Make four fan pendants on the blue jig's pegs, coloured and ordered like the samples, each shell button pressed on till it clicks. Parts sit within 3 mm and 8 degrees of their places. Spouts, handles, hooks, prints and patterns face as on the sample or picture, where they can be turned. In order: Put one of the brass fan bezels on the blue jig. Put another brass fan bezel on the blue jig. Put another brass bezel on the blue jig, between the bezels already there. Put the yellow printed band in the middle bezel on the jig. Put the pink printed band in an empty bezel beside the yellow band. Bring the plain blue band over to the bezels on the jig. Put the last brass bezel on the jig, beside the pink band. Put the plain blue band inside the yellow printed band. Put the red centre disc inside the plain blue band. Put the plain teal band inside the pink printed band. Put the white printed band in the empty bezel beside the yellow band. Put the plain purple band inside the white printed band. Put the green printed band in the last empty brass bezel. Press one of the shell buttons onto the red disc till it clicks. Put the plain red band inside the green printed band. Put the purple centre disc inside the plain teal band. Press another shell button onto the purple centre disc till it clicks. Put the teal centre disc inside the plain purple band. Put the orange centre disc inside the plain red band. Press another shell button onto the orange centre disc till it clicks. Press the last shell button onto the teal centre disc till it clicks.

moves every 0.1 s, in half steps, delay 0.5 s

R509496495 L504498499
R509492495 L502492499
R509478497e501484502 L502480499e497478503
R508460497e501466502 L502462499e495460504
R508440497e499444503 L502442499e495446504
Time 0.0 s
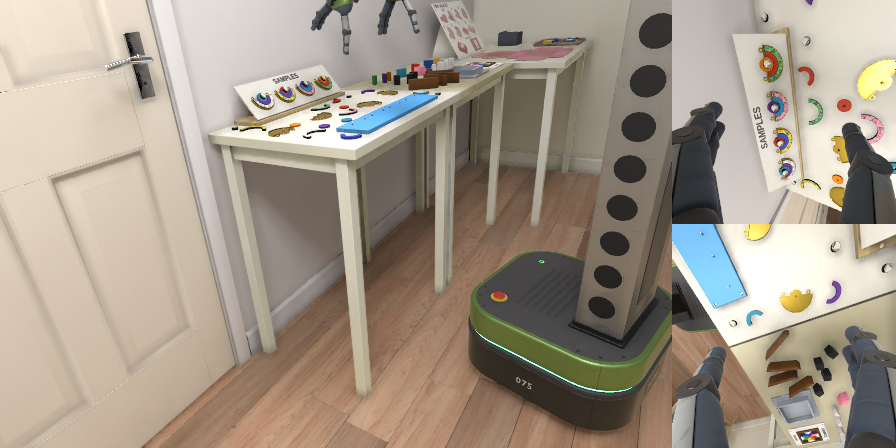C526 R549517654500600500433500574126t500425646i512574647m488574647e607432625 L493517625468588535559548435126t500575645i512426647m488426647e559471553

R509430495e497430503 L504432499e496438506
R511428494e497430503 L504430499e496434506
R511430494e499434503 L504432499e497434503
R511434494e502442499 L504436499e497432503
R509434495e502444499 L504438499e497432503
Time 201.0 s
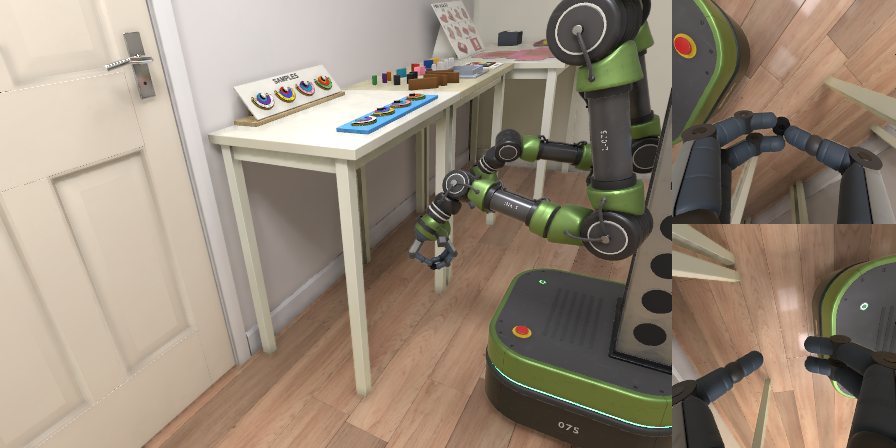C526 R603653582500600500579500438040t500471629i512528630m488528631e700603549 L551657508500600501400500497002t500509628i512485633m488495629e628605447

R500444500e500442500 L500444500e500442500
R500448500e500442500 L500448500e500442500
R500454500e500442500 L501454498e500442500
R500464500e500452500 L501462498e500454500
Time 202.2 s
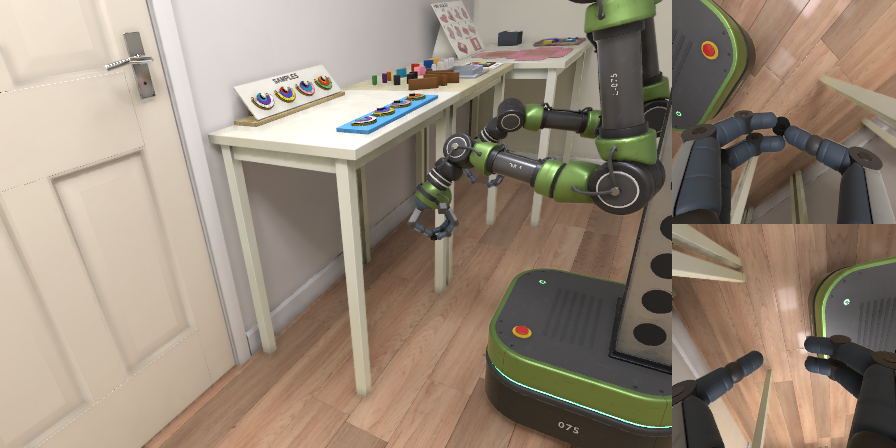C526 R603632582500600500579500438040t500471629i512528630m488528631e700579549 L551636508500600500400500497002t500509628i512485633m488495629e628581446

R500494500e500494500 L501492498e500494500
R500486500e500486500 L501484498e500486500
R500476500e500476500 L501476498e500476500
R501466498e500466500 L500466500e499466502
R501456498e500456500 L502456501e499456502
R501446498e500448500 L502446501e499448502
R500438500e500444500 L500438500e500444500
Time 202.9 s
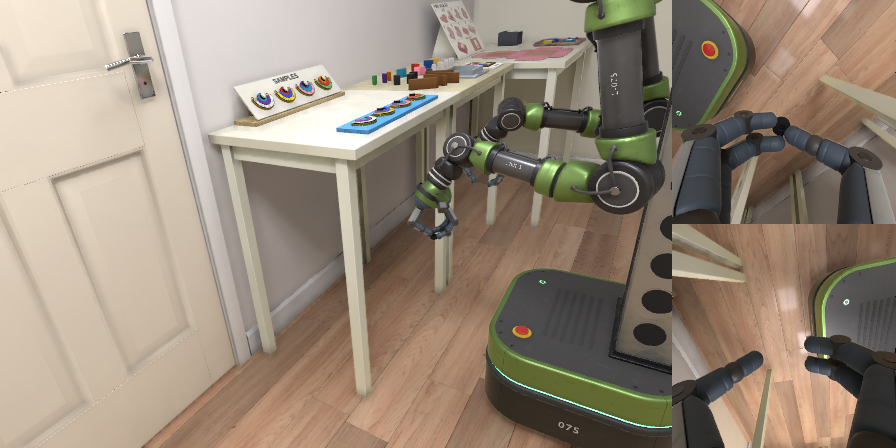C526 R603632582500600500579500438040t500471629i512528630m488528631e700579549 L551635508500600501400500497002t500509628i512485633m488495629e628581447

R500430500e500442500 L501430498e499442502
R500430500e500442500 L501430498e499442502
R500434500e500442500 L501436498e500442500
R501440498e500442500 L501440498e499442502
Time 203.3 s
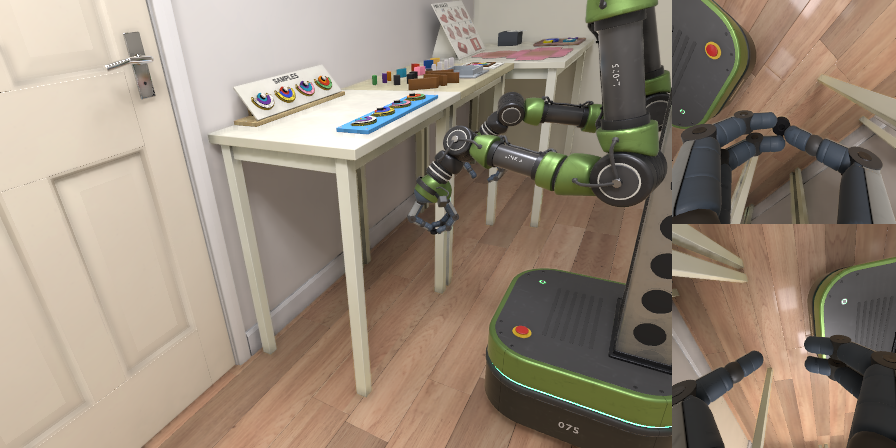C526 R603627582500600500579500438040t500471629i512528630m488528631e700574549 L551631508500600501400500497002t500509628i512485633m488495629e628576447

R500442500e500442500 L500442500t500493494i500513491e499442502
R501442498e500442500 L500440500e499442502
R502440501e500442500 L500440500e499442502
R500442500e500442500 L500442500e500442500
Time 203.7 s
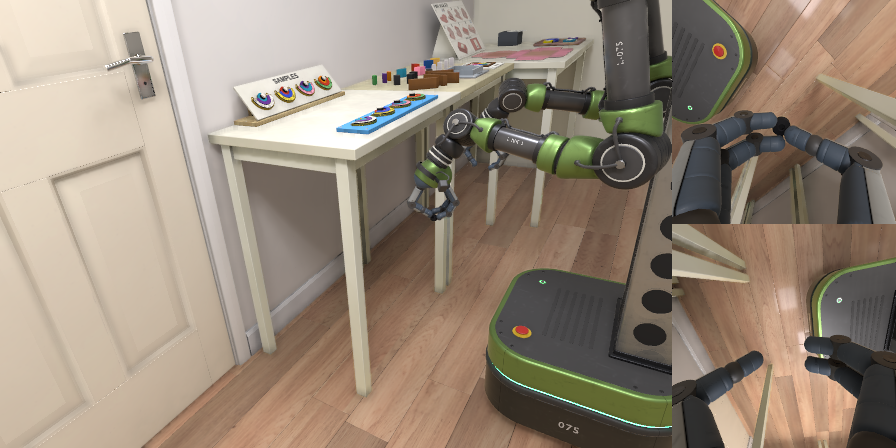C526 R603617582500600500579500438040t500471629i512528630m488528631e700566549 L551620508500600501400500497002t500509628i512485633m488495629e628567446

R500440500e500442500 L501440498e500442500
R501442498e500442500 L501442498e500442500
R501442498e500442500 L501442498e500442500
R501440498e500442500 L500440500t500495497m500498502e499442502
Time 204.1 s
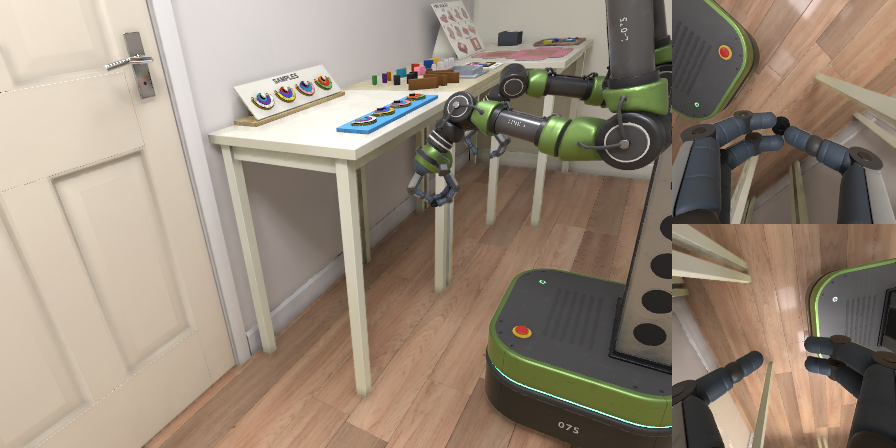C526 R603608582500600500579500438040t500471629i512528630m488528631e700557549 L551611508500600501400500497003t500509627i512484633m488493630e628558447

R500440500e500442500 L502442501e499442502
R500442500e500442500 L502442501e499442502
R500444500e500442500 L501444498e500442500
R502442501e500442500 L501442498e500442500
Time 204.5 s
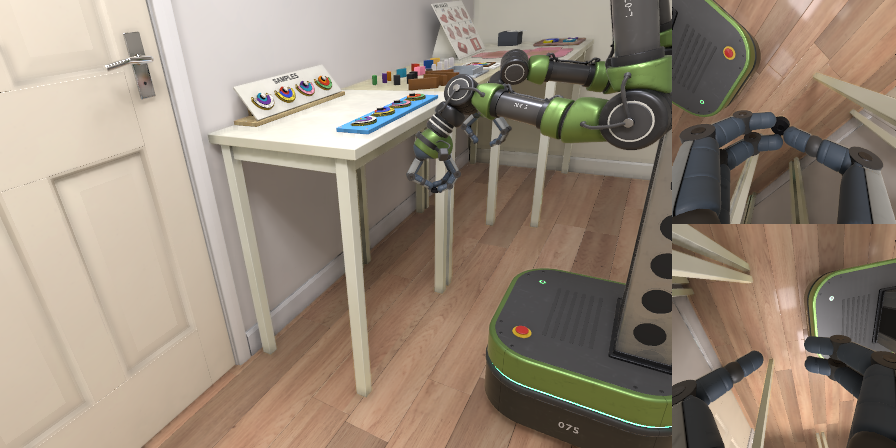C526 R603598582500600500579500438040t500471629i512528630m488528631e700548549 L551602508500600501400500497003t500508626i512484633m488492630e628549446

R503442500e500442500 L501442498e500442500
R501442498e500442500 L500442500e499442502
R501442498e500442500 L500442500e499442502
R500440500e500442500 L500440500e499442502
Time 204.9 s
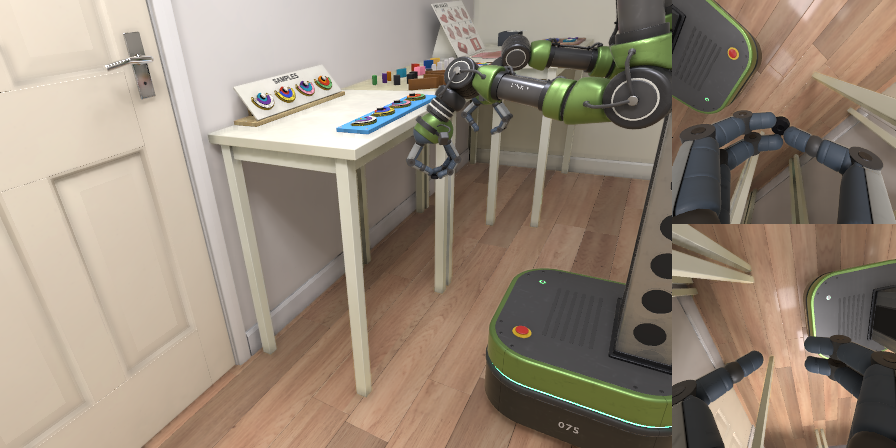C526 R603589582500600500579500438040t500471629i512528630m488528631e700539549 L551593509500600501400500497003t500508626i512484633m488492630e628540446

R500442500e500442500 L501442498e500442500
R500442500e500442500 L501442498e500442500
R501442498e500442500 L501442498e500442500
R501442498e500442500 L501442498e499442502
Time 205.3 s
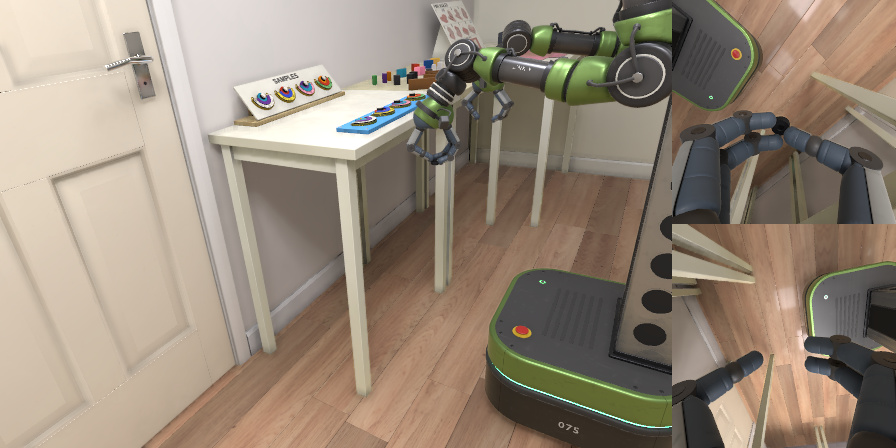C526 R603581582500600500579500438040t500471629i512528630m488528631e700530549 L551584508500600501400500497003t500508626i512484633m488492630e628531446

R501442498e500442500 L502440501e499442502
R502442501e500442500 L502440501e499442502
R502442501e500442500 L502442501e499442502
R500442500e500442500 L501442498t500495498e500442500
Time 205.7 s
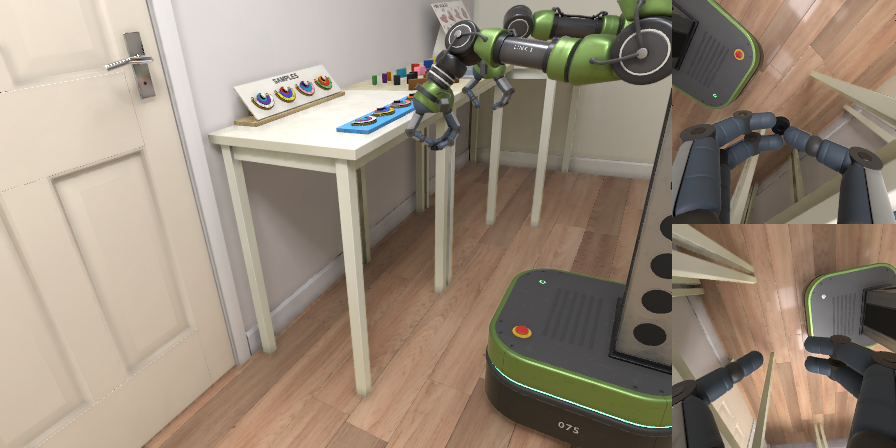C526 R603572582500600500579500438040t500471629i512528630m488528631e700521549 L551575508500600501400500497003t500508626i512484633m488492630e628522446

R501442498e500442500 L501442498e500442500
R501442498e500442500 L501442498e500442500
R501444498e500442500 L500446500e499442502
R501452498e500442500 L500452500e499442502
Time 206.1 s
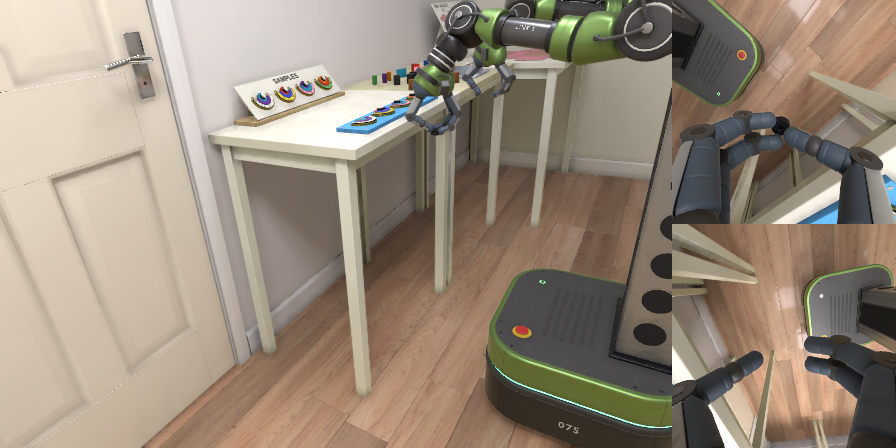C526 R603563582500600500579500438040t500471629i512528630m488528631e700512549 L551566509500600501400500497003t500508626i512484633m488492630e628513446

R501462498e500450500 L500462500e499450502
R500472500e500464500 L501472498e500464500
R502482501e500478500 L501482498e500480500
hold
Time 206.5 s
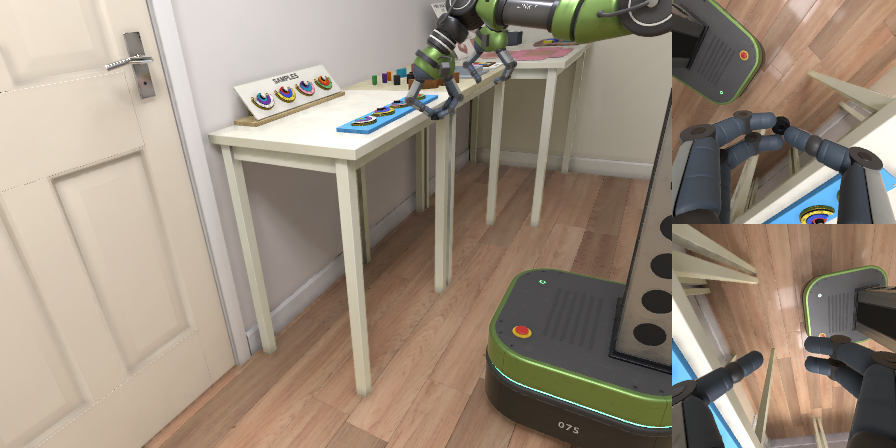C526 R603554582500600500579500438040t500471629i512528630m488528631e700503549 L551557508500600501400500497003t500509627i512484633m488493630e628504446

hold
R501496498
hold
hold
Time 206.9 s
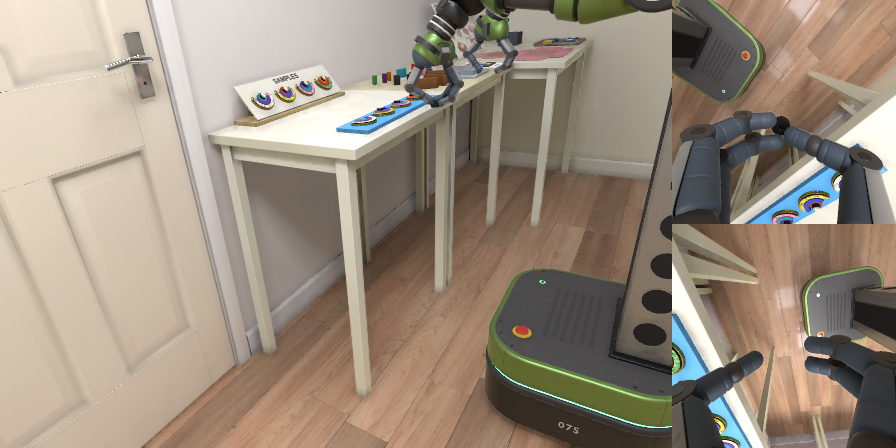C526 R603547582500600500579500438040t500471629i512528630m488528631e700494549 L551551509500600501400500497003t500509627i512484633m488493630e628496447

hold
hold
B505500500
B514500500
B525500500
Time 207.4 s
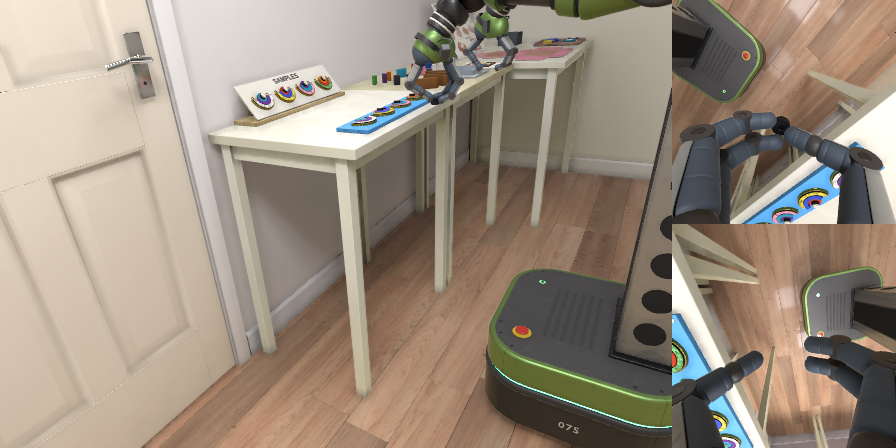C526 R603546582500600500579500438040t500471629i512528630m488528631e700493549 L551550508500600501400500497003t500509627i512484633m488493630e628495446

B534500500
B543500500
Lt500496498 B550500500
B556500500
B560500500
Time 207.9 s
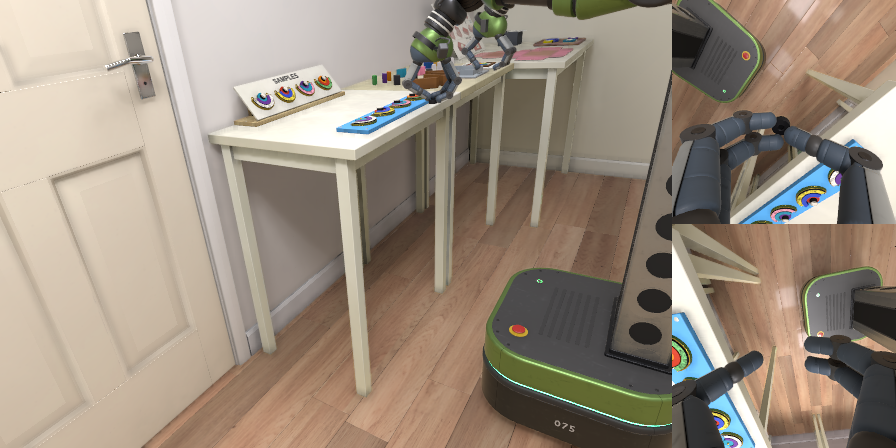C526 R601546583500600500579500438040t500471629i512528630m488528631e698493550 L549549510500600501400500497003t500509627i512484633m488493630e626495448

B563500500
B564500501
B565500501
B564500500
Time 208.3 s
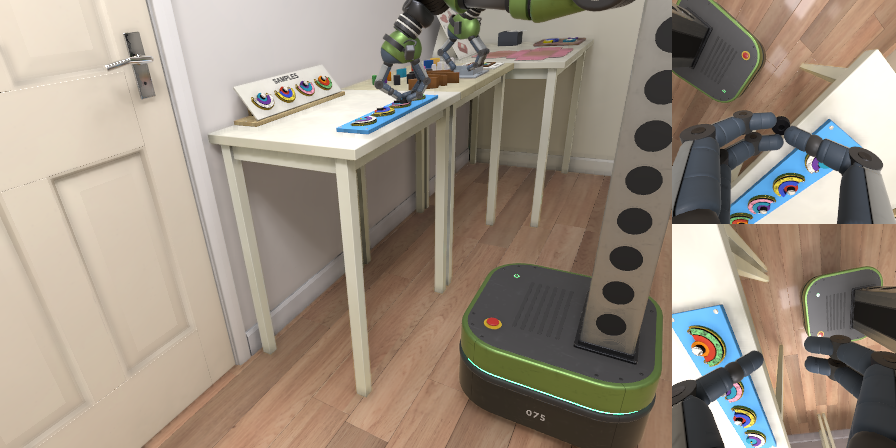C526 R584546594500600500579500438040t500471629i512528630m488528631e684493560 L532550521500600501400500497003t500509628i512484632m488493631e612495457

B561500500
Lt500493496i500513492m500501500 B556500500
B550500500
B543500500
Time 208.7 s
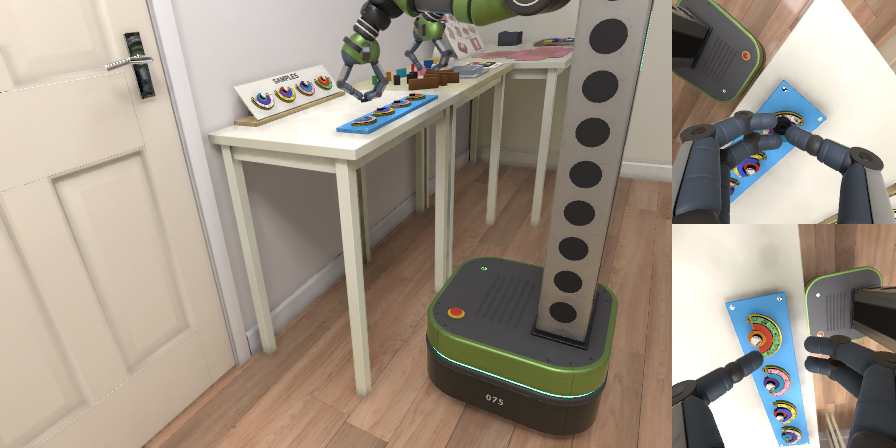C526 R562546608500600500579500438040t500471629i512528630m488528631e662493574 L509550535500600501400500497005t500510628i512485632m488492631e590495471

B535500500
B526500500
B516500500
hold
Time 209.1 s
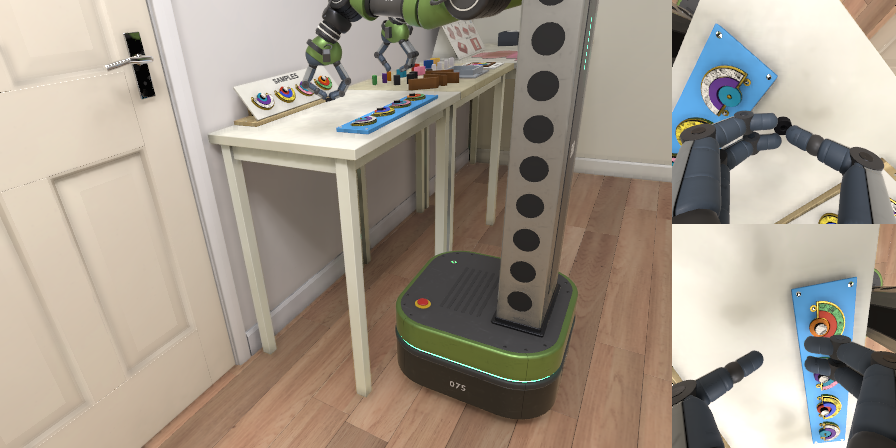C526 R540546622501600500579499438040t500471629i512528630m488528631e640493588 L488550549500600500400500497005t500511629i512485631m488491632e568495485

Li500512493
hold
hold
hold
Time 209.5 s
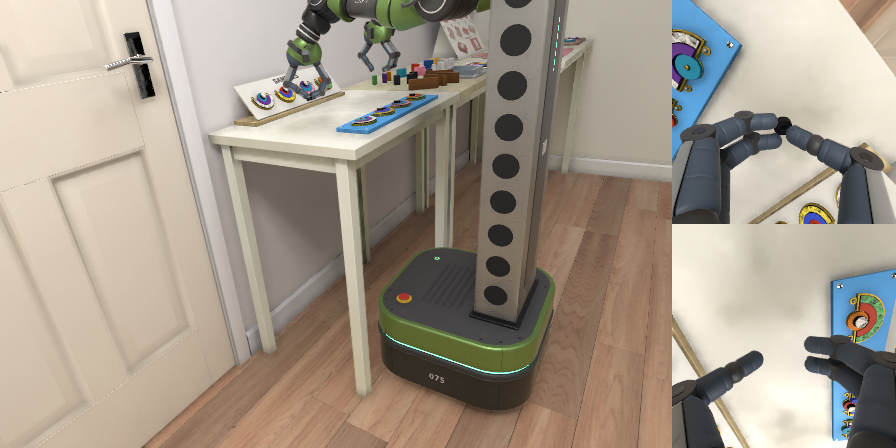C526 R529546630501600500579499438040t500471629i512528630m488528631e627493596 L476550556500600500400500497005t500511629i512485631m488491632e555495493

hold
hold
hold
hold
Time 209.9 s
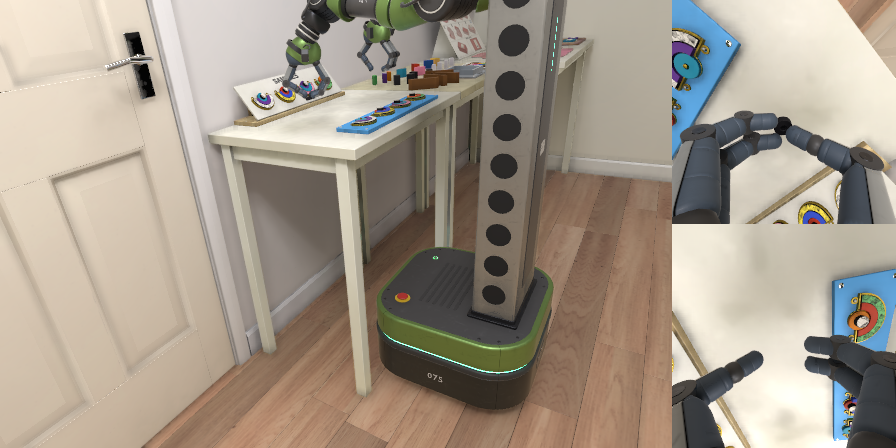C526 R529546629500600500579500438040t500471629i512528630m488528631e626493597 L477549556500600501400500497005t500511629i512485631m488491632e554495494

hold
L503500500496502502500i500511494m500501499
L503502502489504504500
L508510506468508509500
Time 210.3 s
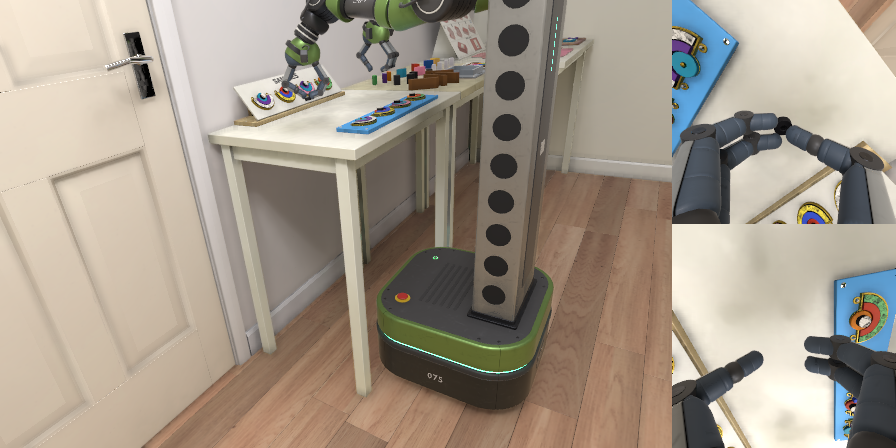C526 R528546630501600500579500438040t500471629i512528630m488528631e626493597 L476550556500600501400500497005t500511629i512485631m488491632e553495494

L514516508443514515500
L522528511411522520500
L526536515386528524500t500492495i500512494m500502499
L528538519379528523500t500491494
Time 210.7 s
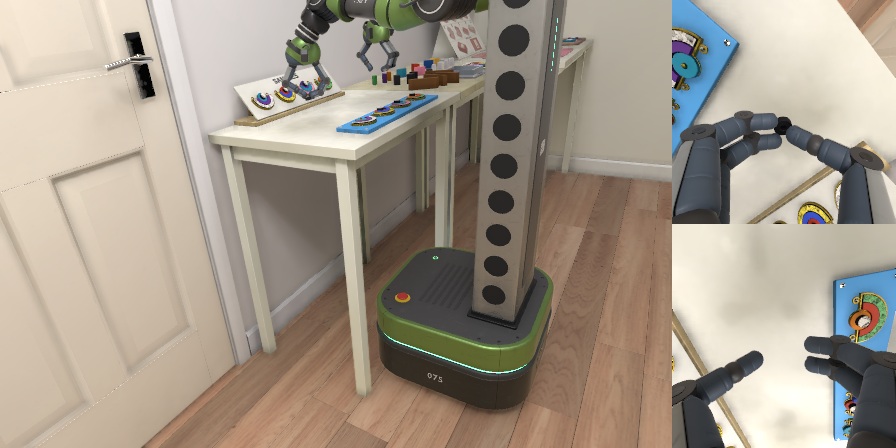C526 R529546630500600500579500438040t500471629i512528630m488528631e625493597 L476550556500600500400500497005t500511629i512485631m488491632e553495494

L527536521381524520500t500490493i500513493m500503498
L527534518389520516500
L523534513403516512500
L521532506416512508500
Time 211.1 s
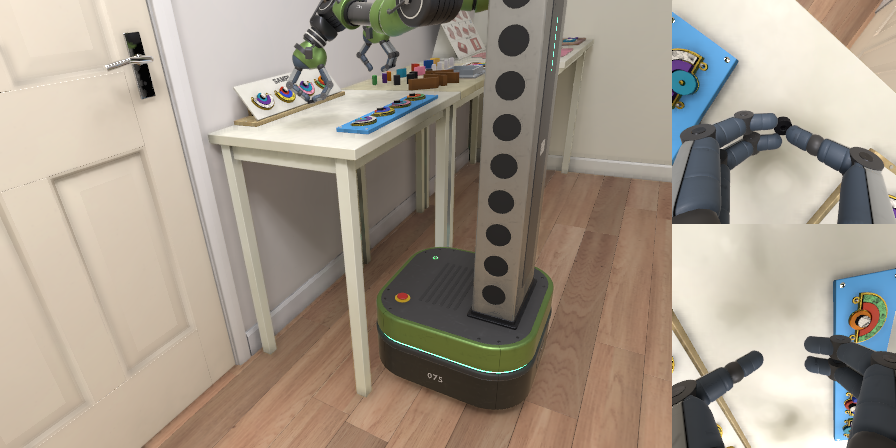C526 R528546630500600500579500438040t500471629i512528630m488528631e626493597 L478553556491595469400493507005t500511629i512485631m488491631e546497497

L516526502438508505500
L511520498460504502500
L507514498479502501500
L504512495
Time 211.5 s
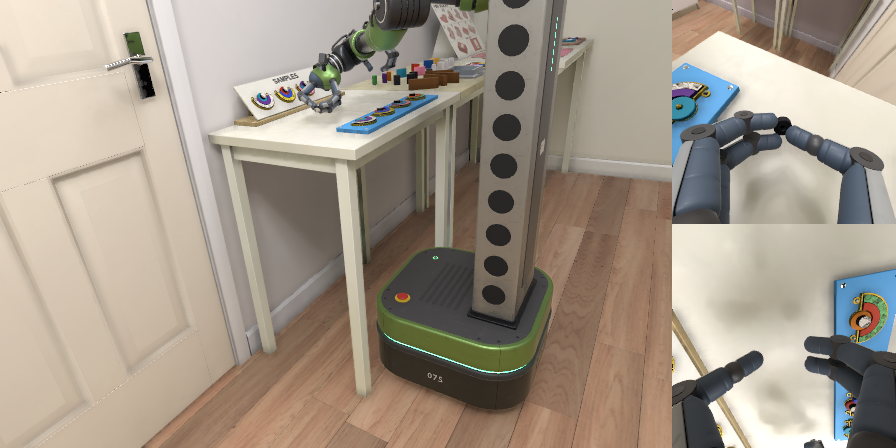C526 R528546630501600500579500438040t500471629i512528630m488528631e626493597 L481559558475556421403493525005t500510628i512485631m488491631e535498517

L501512496
L500512497
hold
L501506498t500492495i500511495
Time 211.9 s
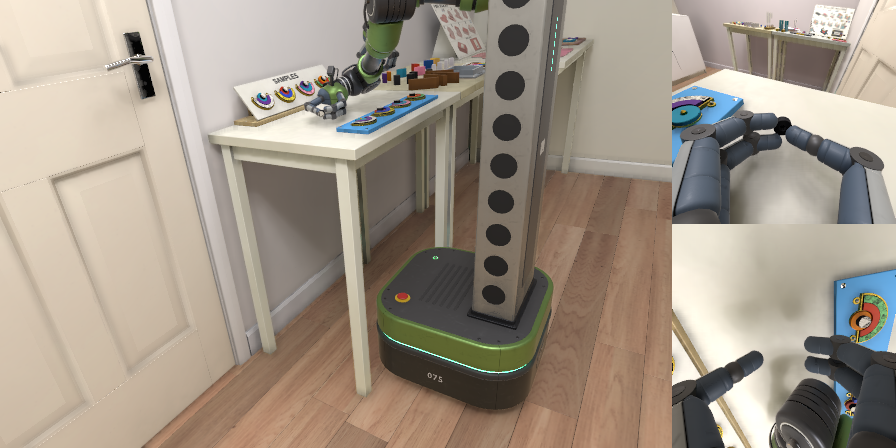C526 R528546630500600500579500438040t500471629i512528630m488528631e626493597 L484562559470526408405499531005t500510628i512485631m488491631e531495537

Lt500497498i500504498m500501499
Lt500501500i500499500m500499500
Lt500502500i500498500m500498500
Lt500504500i500496500m500496500
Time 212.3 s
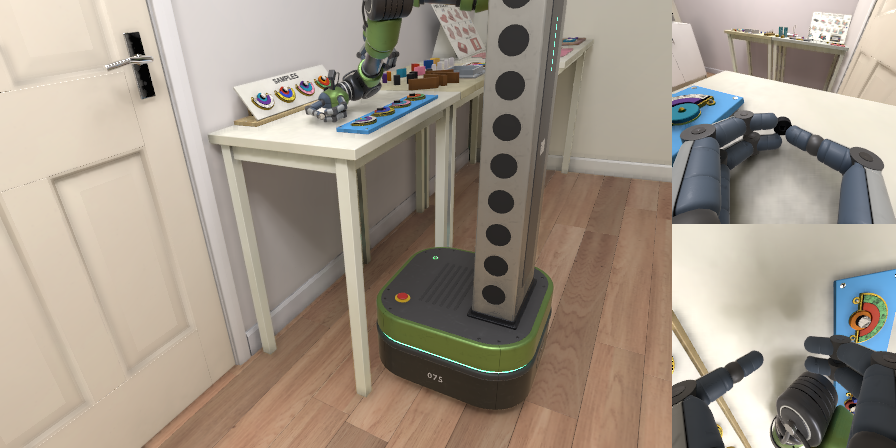C526 R528546630500600500579500438040t500471629i512528630m488528631e626493597 L484564559470524408405500531005t500510628i512485631m488491631e531493542

Lt500508501i500493500m500490500
Lt500511501i500492499m500487500
Lt500509501i500495499
Li500498499
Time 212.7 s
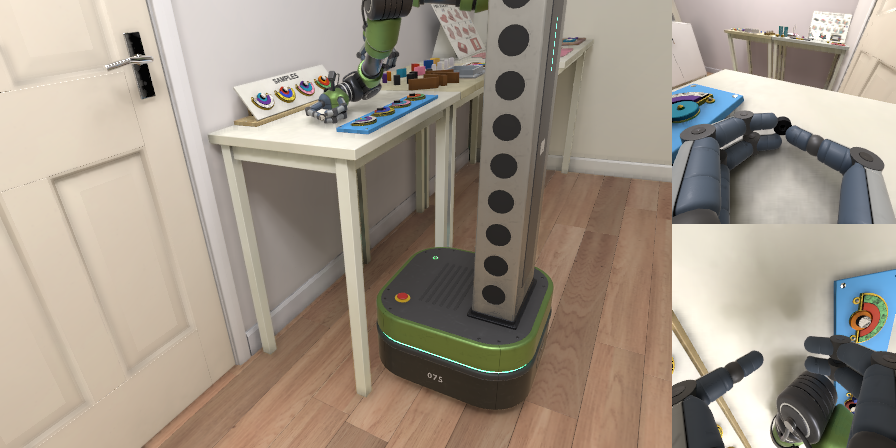C526 R528546630500600500579500438040t500471629i512528630m488528631e626493597 L484564559470524408405500531005t500511628i512485632m488491631e530493542

hold
Lt500501500
Lm500500499
hold
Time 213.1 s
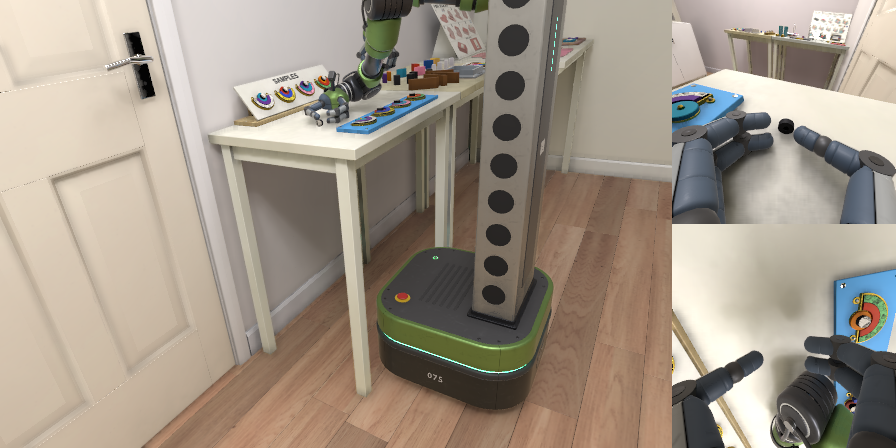C526 R528546630500600500579500438040t500471629i512528630m488528631e626493597 L484564559470524408405500531024t500520629i512478631m488480631e530493542

hold
L501492498t500503500i500497500m500497500
L501484498
L501474498504498501500t500503500
L500466497509496504500
L501464496525492514500
L499464494543486526500
L499470494568474539500
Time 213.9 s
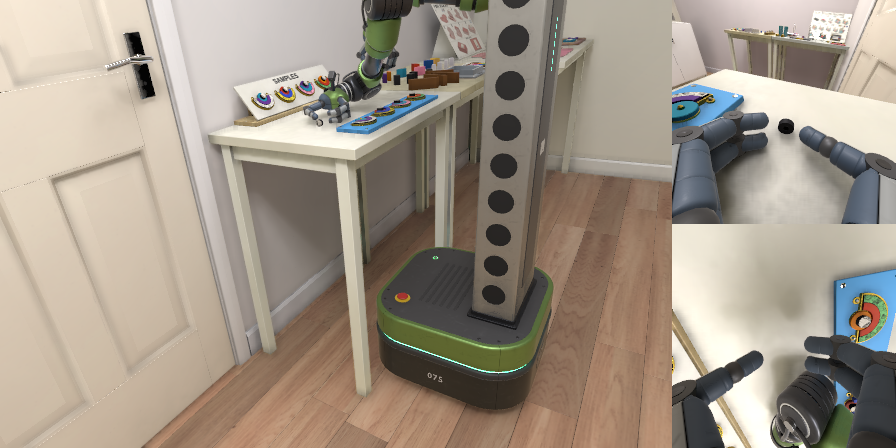C526 R528546630500600500579500438040t500471629i512528630m488528631e626493597 L484564559470524408405500531031t500524630i512476631m488476630e530493542

L499474492590460551500
L497482490603444556500
L497486490610430554500
L494494491610416547500
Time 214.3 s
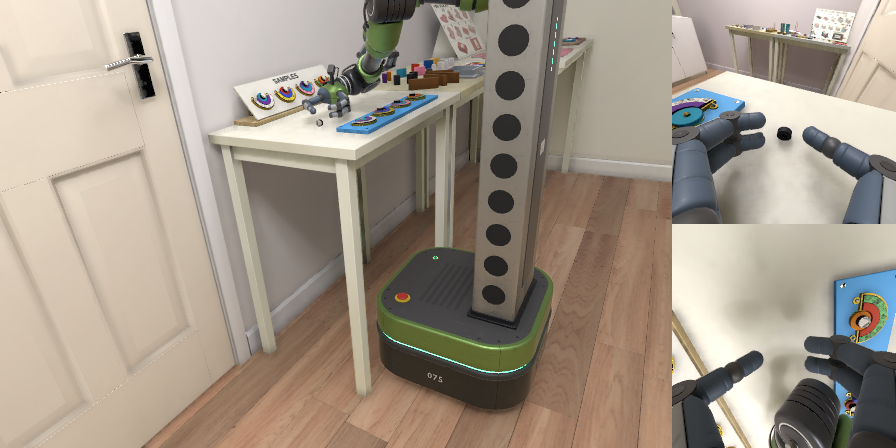C526 R528546630500600500579500438040t500471629i512528630m488528631e626493597 L484560559471528409404496529036t500527630i512474631m488474631e532495536

L494500491608406537500
L494510491603400523500
L494520491596400513500
L496528492580410503500
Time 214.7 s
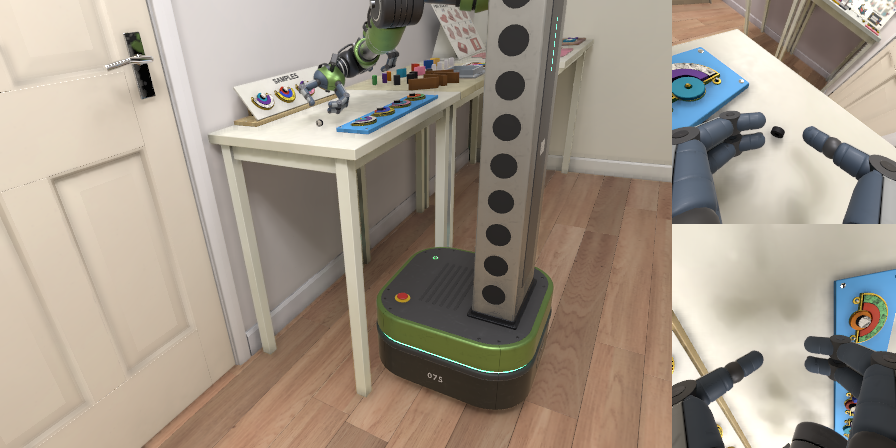C526 R528546630500600500579500438040t500471629i512528630m488528631e626493597 L484557558476558422406466504036t500527630i512474631m488474631e534497524

L496534492562424497500
L499534494542446494500
L500528497525468497500
L502520504514484498500
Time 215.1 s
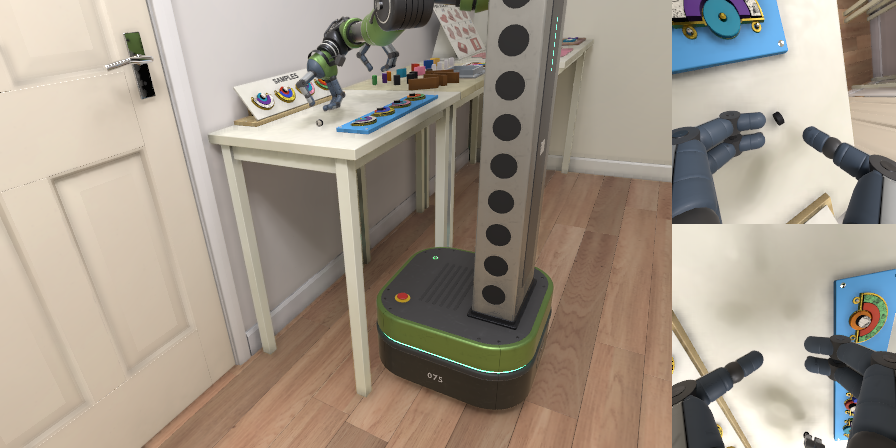C526 R528546630500600500579500438040t500471629i512528630m488528631e626493597 L483558558489591460428465440036t500527630i512474631m488474631e536498513

L504510511
L506504515
L507500518500500500500
L508500516
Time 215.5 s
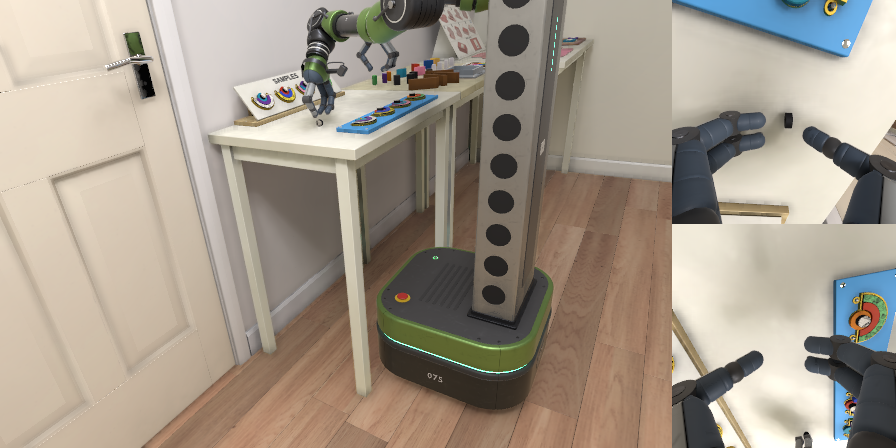C526 R528546630500600500579500438040t500471629i512528630m488528631e626493597 L483563558499600494463494407036t500527630i512474631m488474631e540498507

L508498516
L506498515
L504494511
L502492504
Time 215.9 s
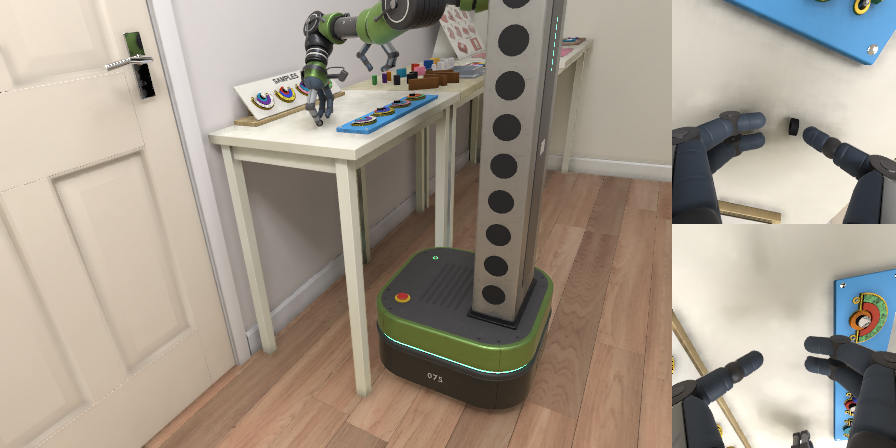C526 R528546630500600500579500438040t500471629i512528630m488528631e626493597 L483565559500600500469500405036t500527630i512474631m488474631e540498507

L500488497
L497490488
L496492482
L497496485
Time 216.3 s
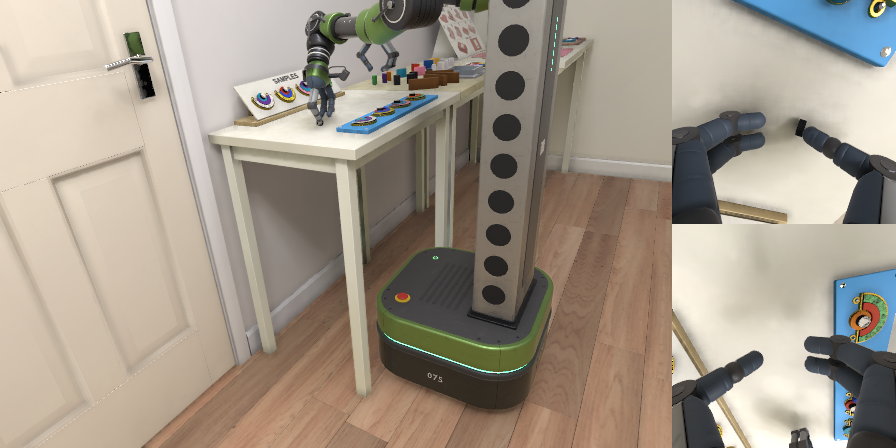C526 R528546630500600500579500438040t500471629i512528630m488528631e626493597 L484565562500600500469500405036t500527629i512474631m488474631e539498509

hold
hold
hold
hold
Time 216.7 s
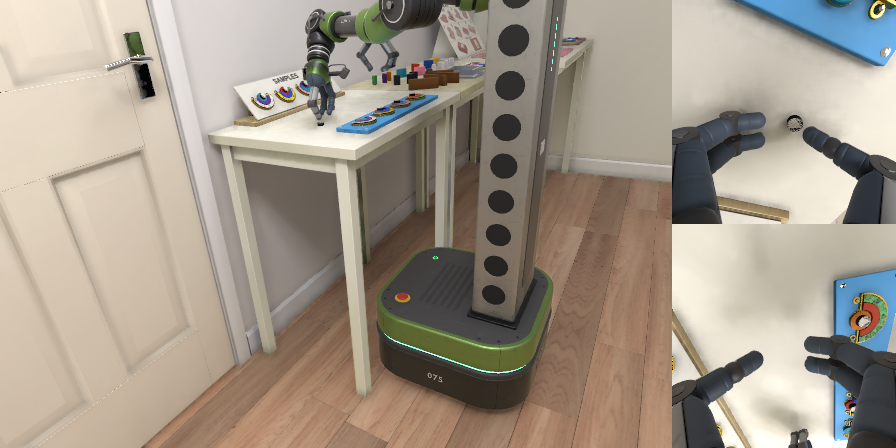C526 R528546630500600500579500438040t500471629i512528630m488528631e626493597 L484564562500600500469500405036t500527629i512474631m488474631e539498509

R501498498 L501500498
R501494498e500494500 Le500494500
R501486498e500486500 Le499486502
R501476498e500476500 L501500498e499478502
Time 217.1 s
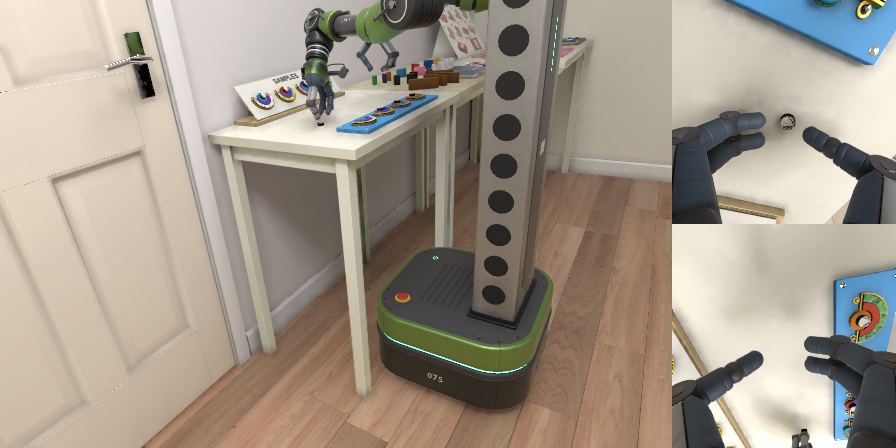C526 R528546630500600500579500438040t500471629i512528630m488528631e626493597 L483564560500600500469500405036t500527629i512474631m488474631e540498508

R501468498e500468500 Le498468503
R501462498e500462500 Le496462505
R501456498e500454500 Le495454506
R503450500e500450500 Le494450508
R502446501e500446500 Le493446510
R502442501e500444500 Le492444511
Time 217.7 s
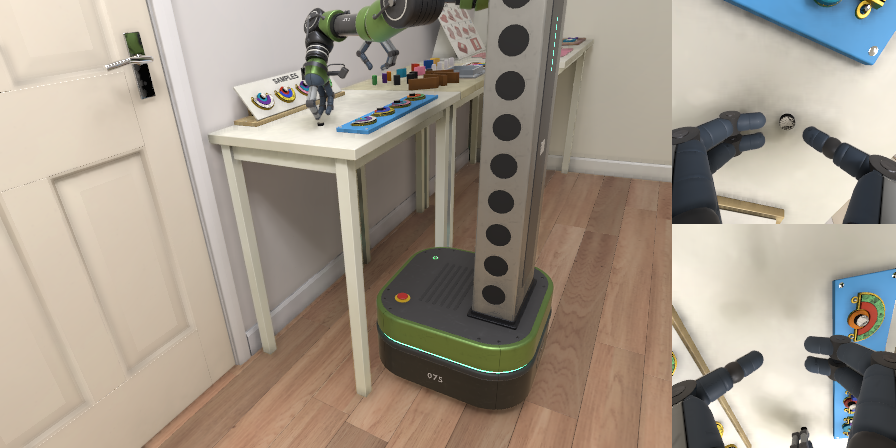C526 R528544630500600500579500438040t500471629i512528630m488528631e626492597 L483564560500600500469500405036t500527629i512474631m488474631e540497508

R501442498e500442500 Le490442513
R501442498e500442500 Le489442514
R501444498e500444500 Le489444514
R501448498e500448500 Le489448514
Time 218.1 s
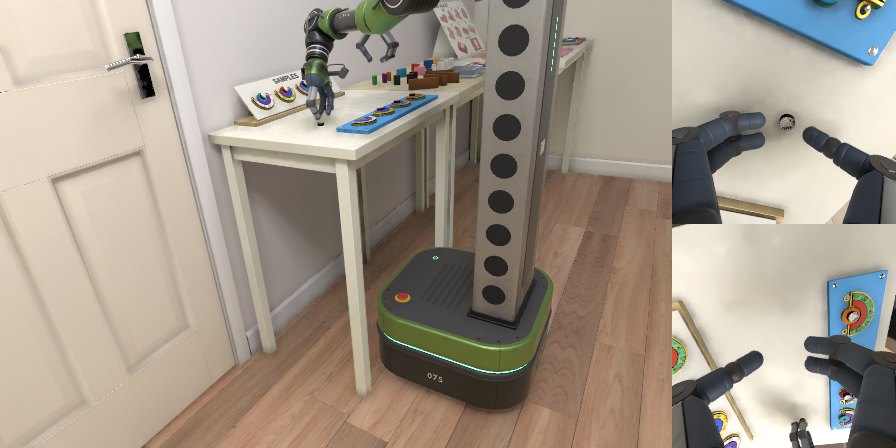C526 R528538630500600500579500438040t500471629i512528630m488528631e626485597 L483564560500600500469500405036t500527629i512474631m488474631e539490509

R501454498e500454500 Le489454514
R501460498e500460500 Le490460513
R501468498e500468500 L501498498e493468510
R501476498e500478500 Le495476506
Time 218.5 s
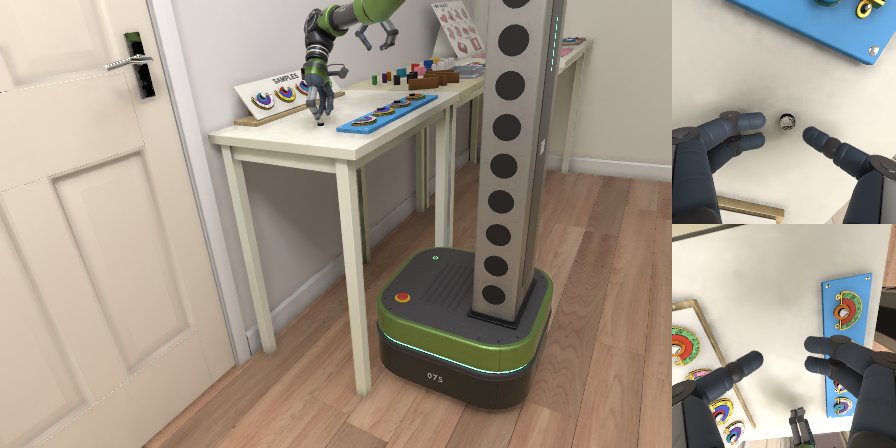C526 R528529630500600500579500438040t500471629i512528630m488528631e626476597 L483564560500600500469500405036t500527629i512474631m488474631e537481511

hold
hold
hold
hold
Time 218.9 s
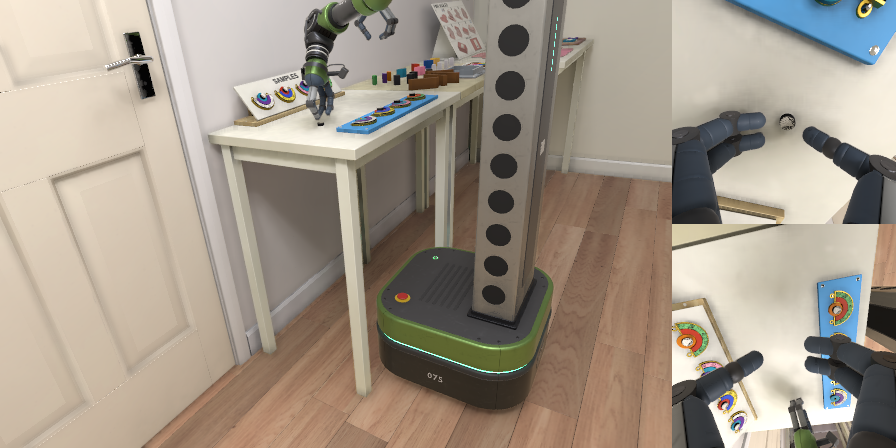C526 R528521630500600500579500438040t500471629i512528630m488528631e626469597 L483564560500600500469500405036t500527629i512474631m488474631e536474513

Lt500495500i500505500m500505500
L500496497
L499496494t500499500i500501500m500501500
L497498490t500497498i500502499m500502499
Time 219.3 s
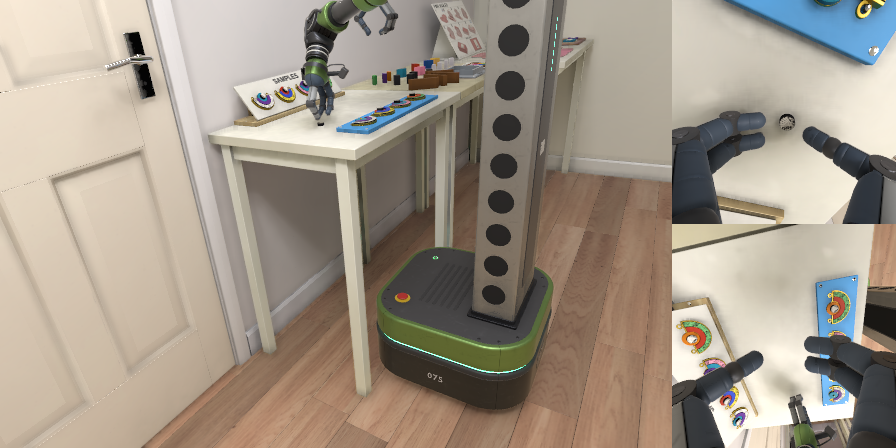C526 R528519630500600500579500438040t500471629i512528630m488528631e626466597 L483564560500600500469500405036t500527629i512474631m488474631e535471514

L496502489500502500500t500499500i500501500m500501500
L494504488t500496499i500503499m500503499
L496504489t500494498i500504499m500504499
Lt500493497i500505498m500505498
L499502494t500502501i500499501m500499501
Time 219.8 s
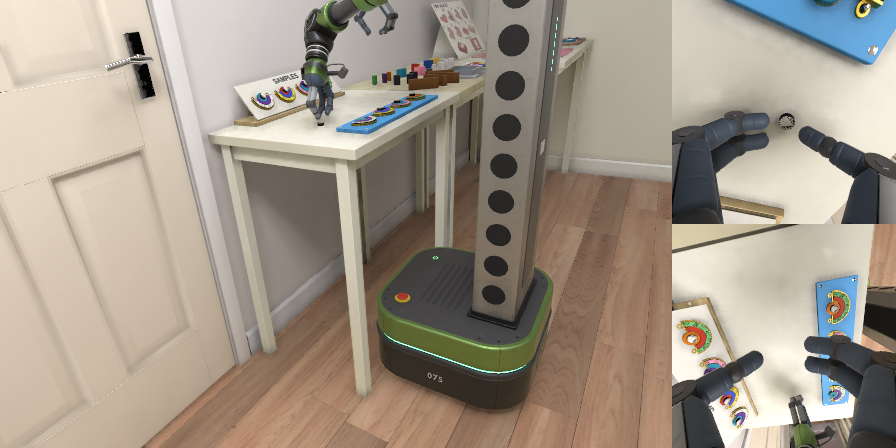C526 R528519630500600500579500438040t500471629i512528630m488528631e626466597 L483564560500600500469500405028t500523629i512478631m488478631e535471514

hold
L501500498
Lt500502501
hold
